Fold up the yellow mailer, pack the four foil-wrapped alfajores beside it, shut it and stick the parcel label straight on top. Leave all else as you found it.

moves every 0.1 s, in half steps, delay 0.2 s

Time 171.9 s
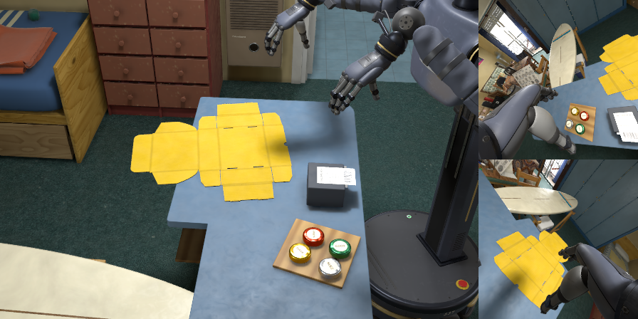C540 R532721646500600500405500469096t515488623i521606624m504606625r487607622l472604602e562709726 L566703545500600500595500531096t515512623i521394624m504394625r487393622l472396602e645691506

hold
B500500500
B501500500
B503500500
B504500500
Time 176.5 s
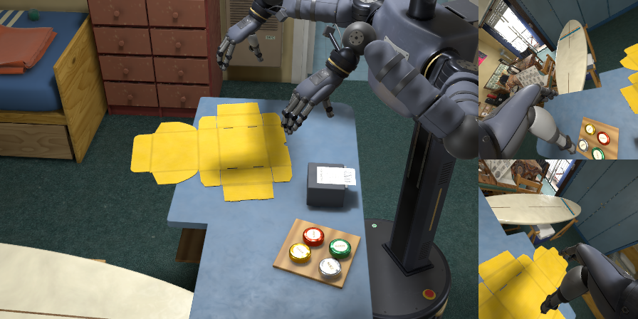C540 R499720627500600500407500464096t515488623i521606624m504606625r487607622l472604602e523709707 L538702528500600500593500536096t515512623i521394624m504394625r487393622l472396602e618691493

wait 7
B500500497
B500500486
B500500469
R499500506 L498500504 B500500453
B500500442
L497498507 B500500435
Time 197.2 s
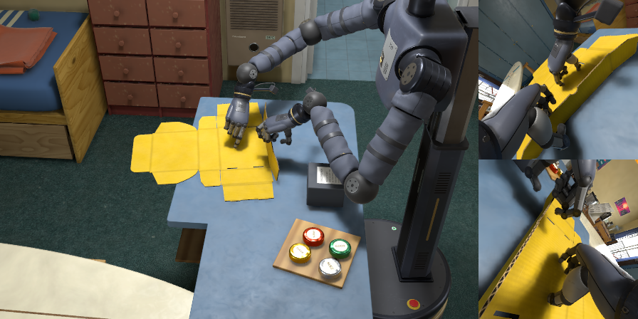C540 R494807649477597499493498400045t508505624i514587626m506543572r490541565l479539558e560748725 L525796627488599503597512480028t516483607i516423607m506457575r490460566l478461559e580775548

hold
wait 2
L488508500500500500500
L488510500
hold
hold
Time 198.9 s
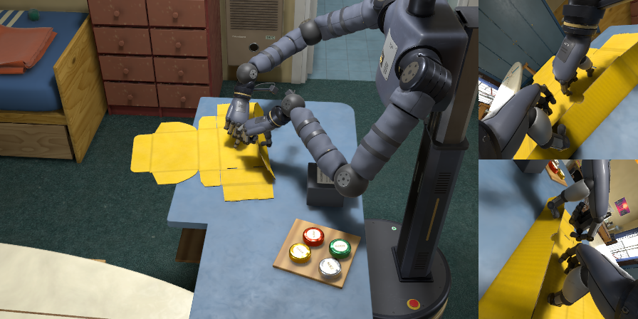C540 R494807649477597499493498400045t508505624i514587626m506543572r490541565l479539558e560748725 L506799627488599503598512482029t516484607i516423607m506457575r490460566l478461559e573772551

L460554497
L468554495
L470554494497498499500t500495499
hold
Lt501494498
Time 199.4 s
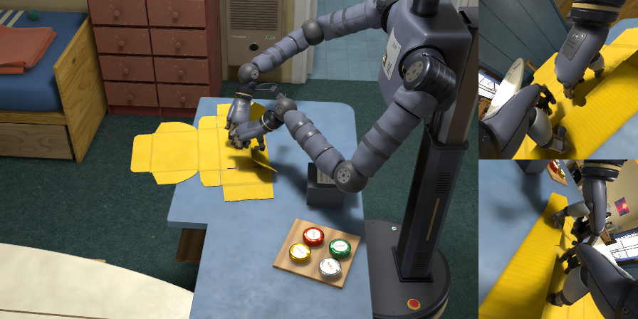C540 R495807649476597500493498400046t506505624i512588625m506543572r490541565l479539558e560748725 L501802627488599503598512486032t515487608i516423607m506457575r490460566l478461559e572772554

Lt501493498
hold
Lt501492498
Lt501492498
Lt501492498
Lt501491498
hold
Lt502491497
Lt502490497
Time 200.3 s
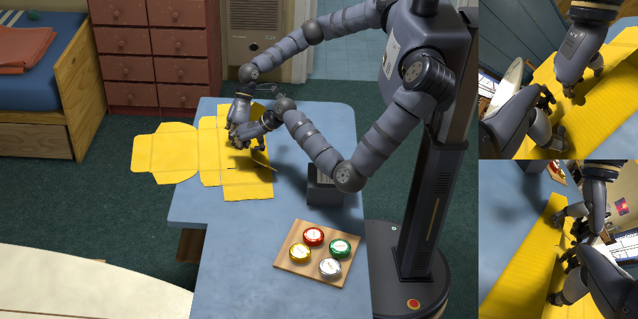C540 R495807649476597500493498400046t506505624i512588625m506543572r490541565l479539558e560748725 L502803627489599502598511486031t515486607i516423607m506457575r490460566l478461559e571772555

hold
hold
Lt502491497
hold
hold
Lt502491498
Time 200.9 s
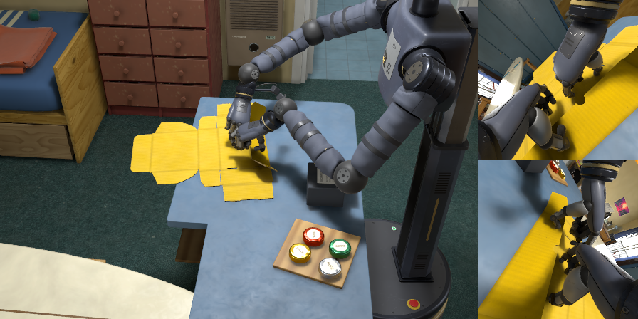C540 R495807649475597500493498400046t506505624i512588625m506543572r490541565l479539558e560748725 L502803626489599502598511486029t516484606i516423607m506457575r490460566l478461559e572772555

hold
hold
hold
Lt502490498
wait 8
Lt502489498
hold
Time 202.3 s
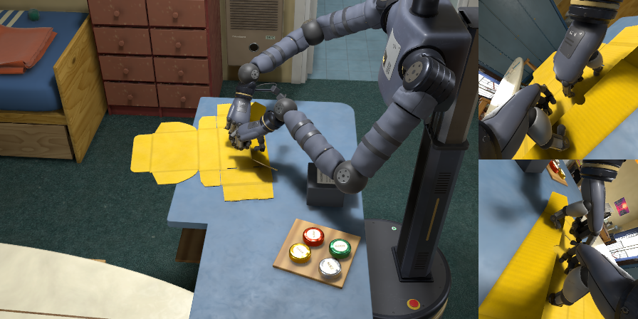C540 R495807649476597500493498400046t506505624i512588625m506543572r490541565l479539558e560748725 L502803626489599502598511486029t516484607i516423607m506457575r490460566l478461559e572772554

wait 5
Lt502488498
hold
hold
hold
L466544496
L476528496
L486508497
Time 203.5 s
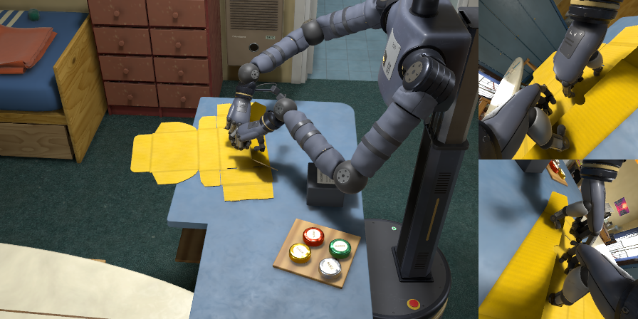C540 R495807649476597500493498400046t506505624i512588625m506543572r490541565l479539558e560748725 L502803627489599502598511486030t516484607i516423607m506457575r490460566l478461559e572772554

L500492500t502488498e502498489
L517480501
L533478503501502502500
L546490501500504500500t500498500
L549498502499506498500t499502501
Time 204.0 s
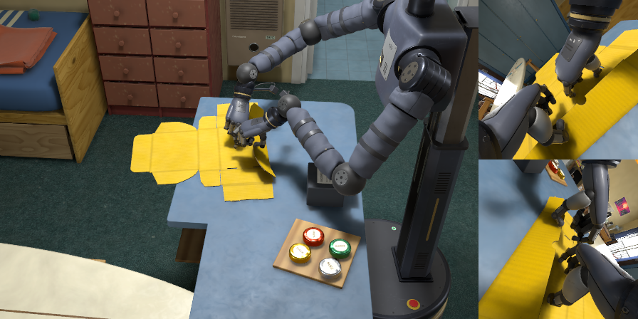C540 R494807649477597499493498400046t508504624i514588626m506543572r490541565l479539558e560748726 L505799626488599502598512486019t518474605i516423607m506457575r490460566l478461559e572772553

L549502502499508498500t498505501
L544504502499508498500t499508501
L540504503499506498500t499508501
L532504501t499506501
L521506503t499504500
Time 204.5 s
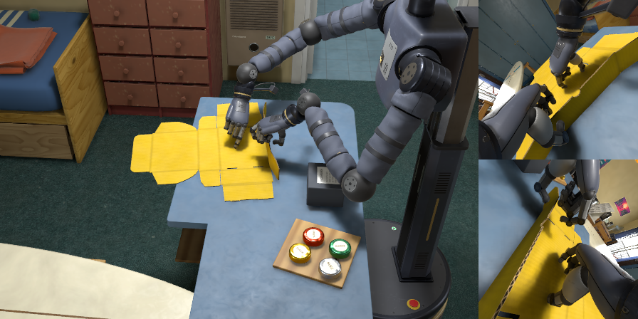C540 R494807649477597499493498400047t508504624i514588626m506543572r490541565l479539558e560748725 L520797627487599502597513480024t517478606i516423607m506457575r490460566l478461559e578775549

L507506503t500502500
Lt500501500
hold
hold
L481474489502506499500e482484483
L471446474502512499500e469470467
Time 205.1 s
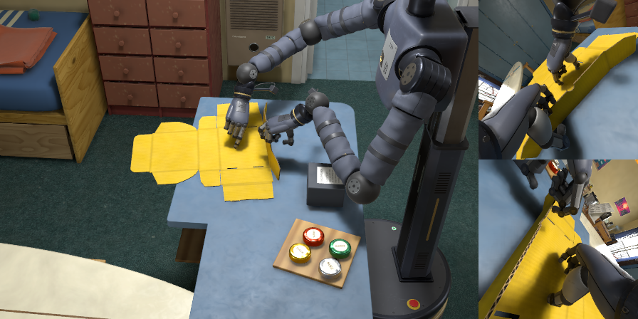C540 R494807649477597499493498400047t508504624i514588626m506543572r490541565l479539558e560748725 L526797627488599502597513480029t516483607i516423607m506457575r490460566l478461559e581776548

L468450459499522498500
L474470450499530498500
L477482443499536498500
L479488442502538499500
L476490444502538499500
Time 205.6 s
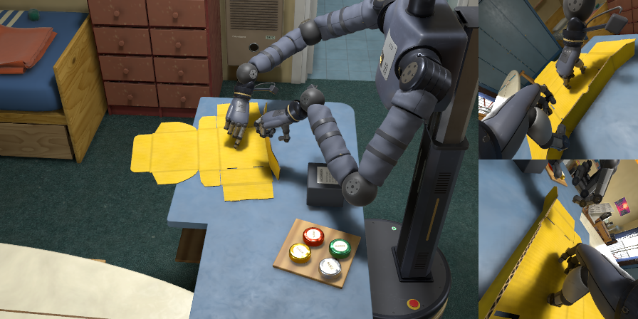C540 R494807649477597499493498400047t508504624i514588626m506543572r490541565l479539558e560748725 L521787619488599504593512465029t516484607i516423607m506457575r490460566l478461559e577768537

L468494447500536500500
L451502453497530502500
L432514461493526504500
L413526469490524507500
L399534473489520509500
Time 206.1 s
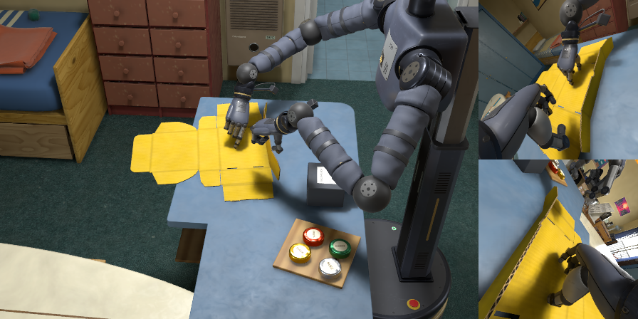C540 R494807649477597499494498400047t508504624i514588626m506543572r490541565l479539558e560748725 L515783604489599507576513436029t516484607i516423607m506457575r490460566l478461559e579754518

L397544477490516511500
L400552479490514511500
L405562483492510510500
L408570486494508509500
L410576487493508507500
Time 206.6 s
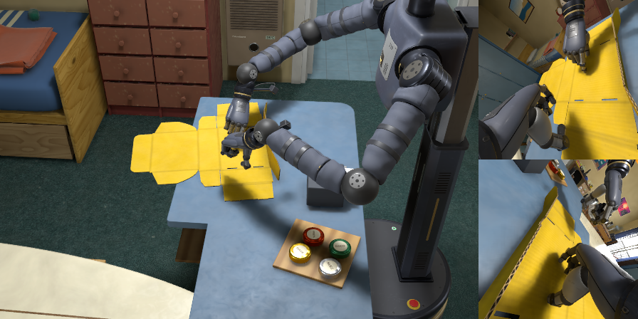C540 R494807649477597499493498400047t508504624i514588626m506543572r490541565l479539558e560748725 L491792596481598500562513422029t516484607i516423607m506457575r490460566l478461559e571751522

L417570487491508508500
L447546492
L477522498
L492510503
L495508503500500500500
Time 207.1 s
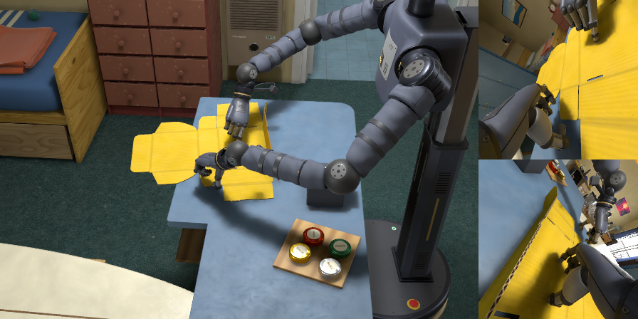C540 R494807649477597499493498400047t508504624i514588626m506543572r490541565l479539558e560748726 L471807592474596496556512418029t516484607i516423607m506457575r490460566l478461559e562753534

hold
L493510500
L491524501
L492536505
L491530520
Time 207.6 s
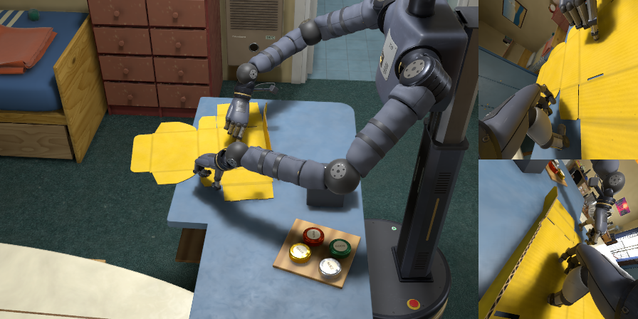C540 R494807649477597499493498400047t508504624i514588626m506543572r490541565l479539558e560748725 L471807592473596496556513418029t516484607i516423607m506457575r490460566l478461559e563754534

L490514528
L491502523
L492496505
L493496493
L494502480t502498499
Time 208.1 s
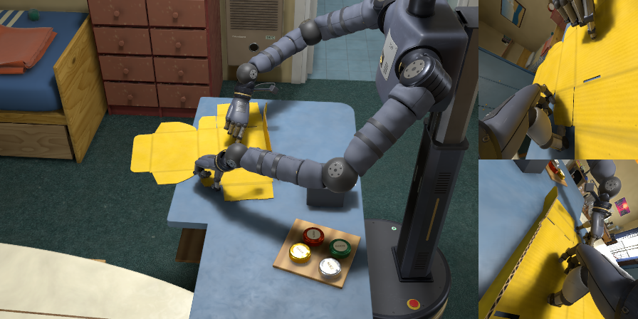C540 R494807649477597499494498400047t508503624i514587626m506543572r490541565l479539558e560748725 L471811595473596496556512418030t515485607i516423607m506457575r490460566l478461559e562755538

L494512483
L492520495t501500500
L491518515t500501500
L491510527
L493502522
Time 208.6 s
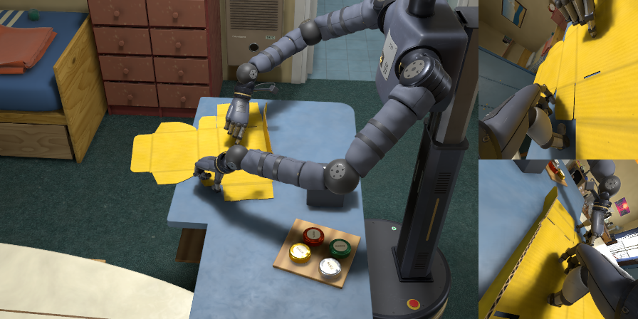C540 R494807649477597499493498400047t508503624i514587626m506543572r490541565l479539558e560748725 L471811593473596496556513418028t517483607i516423607m506457575r490460566l478461559e563755536

L492492510
L490478511t501499500e493486493
L491466515
L490456528
L490454540t502498499
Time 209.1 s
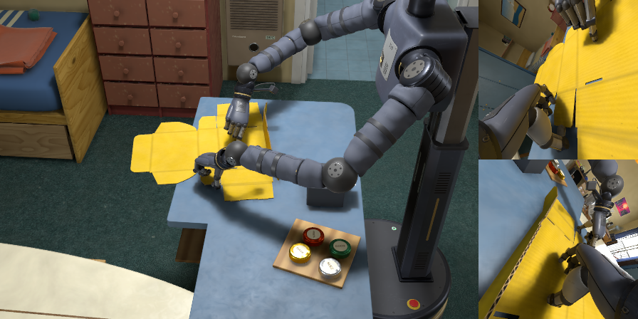C540 R494807648477597499494498400047t508503624i514587626m506543572r490541565l479539558e560748726 L471808596473596496555512418030t515485607i516423607m506457575r490460566l478461559e561754537

L487458554
L488472563t503497498
L488490573
L487508575
L486522571
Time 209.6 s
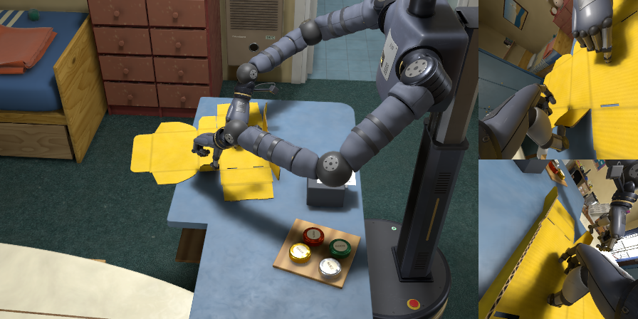C540 R494807648477597499494498400047t508503624i514587626m506543572r490541565l479539558e560748725 L470795605473596496556513418029t515484607i516423607m506457575r490460566l478461559e557751539

L487522556t501501500
L491512508
L494496458t500501500
L497498430t500501500
L497502426t499501500
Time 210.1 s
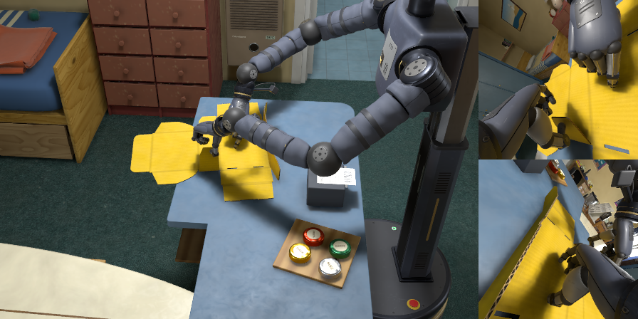C540 R494807649477597499493498400046t508504624i514588625m506543572r490541565l479539558e560748725 L469797619473596496555512418027t518482606i516423607m506457575r490460566l478461559e553752549

L497484433
L496462446t499501500
L494470468
hold
L490506499
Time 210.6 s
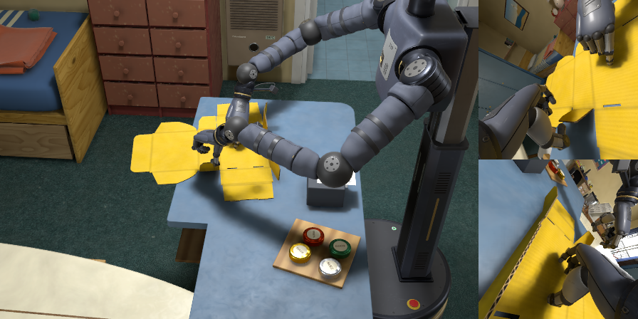C540 R494807649477597499493498400047t508504624i514588626m506543572r490541565l479539558e560748725 L470791601473596496556513418028t517483606i516423607m506457575r490460566l478461559e558749536

hold
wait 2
Lt500501501i500498502
Lt501505508i500493510m500499511r500501505l501500501
Lt502513515i502482516m499490531r499498525l501502514
Lt498523515i503478514m498462546r497473550l499490538
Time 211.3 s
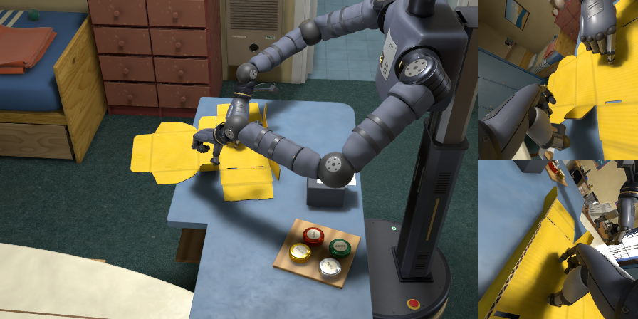C540 R494807649477597499493498400047t508504624i514588626m506543572r490541565l479539558e560748725 L470789600473596496556513418030t516484607i516422609m506457575r490460566l478461559e558748535

Lt499523509i504483507m498441538r497440549l494458547
Li504493502m499455520r499441529l492438530
Lt499506500i502495500m500474503r500464507l494448507
Lt499503499m500488499r501484498l499474494
Lr500491499l500489495
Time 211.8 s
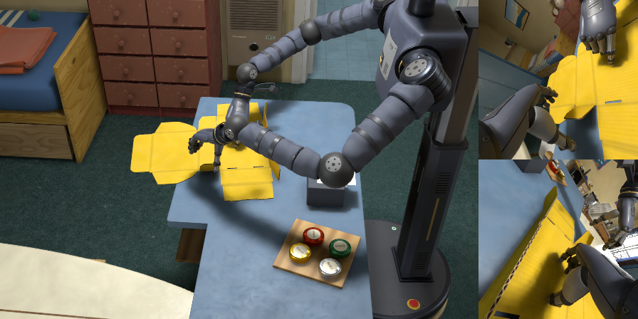C540 R494807649477597499493498400047t508504624i514588626m506543572r490541565l479539558e560748725 L470789600473596496556513418096t516511624i520397625m504403626r487405623l472414609e558748535

Lr500493499
hold
L492510503499506496500t500490502i500505501m500506501r500504500l500504502
L497516507497518492500i500505501m500506501l500504502
L501520509497528488500t500491501m500505500l500504502
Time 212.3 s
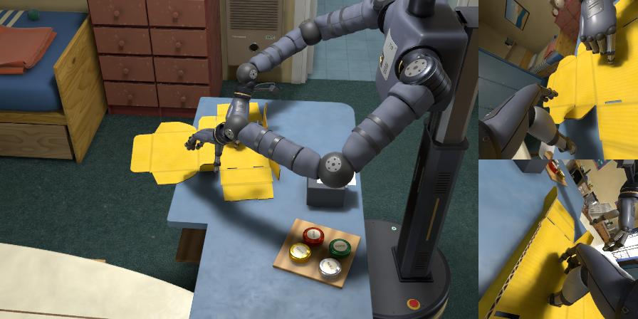C540 R494807649477597499493498400047t508504624i514588626m506543572r490541565l479539558e560748725 L470789600473596496555512418096t515512623i521396625m504394625r488393622l472397603e558749535

L502522511496532483500t500495500m500504500r500504500l500505502
L500522512496534483500t500496500m500504500l500505502
L502522511496534486500t499495500m500504500r500504500l500505502
L502522511496532486500t499495500i501491498m500504500r500504500l500506501
L502522511497532485500t500495500m500504500l500504500
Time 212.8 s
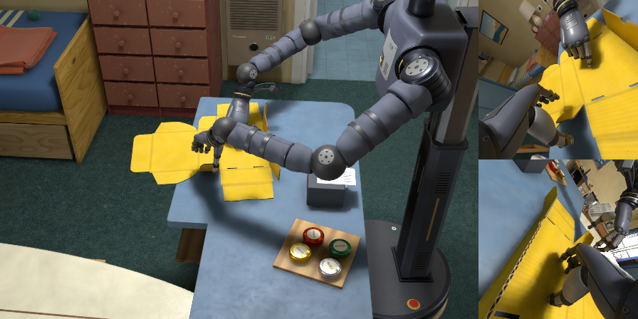C540 R494807649477597499493498400047t508504624i514588626m506543572r490541565l479539558e560748725 L473793602484599499531504405082t515500624i520405627m504402626r488401622l473409609e554746540

L499518510497528488500t500496500m500504500r500504500l500503500
L495512508t500496500i500496499m500505500r500504500l499499499
L493508504t500496500m500505500l499497498
L493506504501500497500t500496500m500505500r500504500l499496498
L492506505t500496500m500505500r500504500l499492498
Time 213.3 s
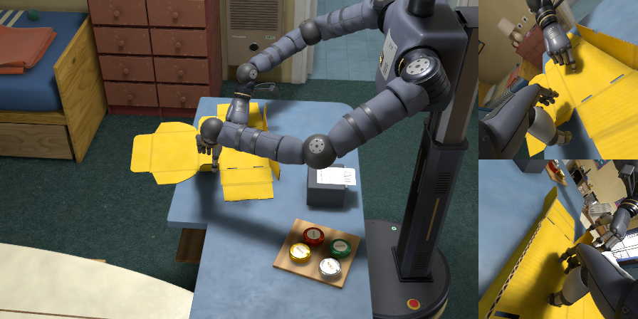C540 R494807649477597499493498400047t508504624i514588625m506543572r490541565l479539558e560748725 L475796604492600499510500401076t515493624i521397625m504409626r488407622l474418611e549744548

L490506507t500496500m500505500r500504500
Lt500496500m500505500r500504500
L491506504m500505500r500504500
L491506504t500497500m500505500r500504500
L492506505t500497500m500505500r500504500
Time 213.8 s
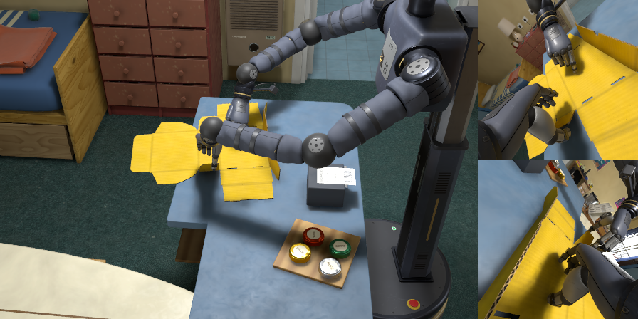C540 R494807649477597499493498400047t508504624i514588625m506543572r490541565l479539558e560748725 L476796605493600500510501401067t515488624i521396625m504416626r488412622l473410609e548744549

L492506505m500505500r500505500
L492506505t500497500m500506500r500505500
L491506504m500506500r499505500
L492506505t500498500m500506500r499505500
L492506505t500498500m500506500r500505500
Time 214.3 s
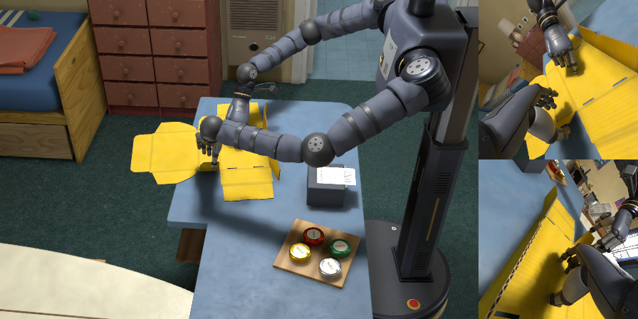C540 R494807649477597499493498400047t508504624i514588626m506543572r490541565l479539558e560748725 L475795607493600500510501401059t515485624i521396625m504424626r488419622l472410609e548744550

L492506505t500497500m500506500r500506500e497494499
L492506505m500506500r500506500
L491506504t500497500m500506500r500506500
L491508504t500497500m500506500r500506500
L492506505t500497500m500506500r500506500
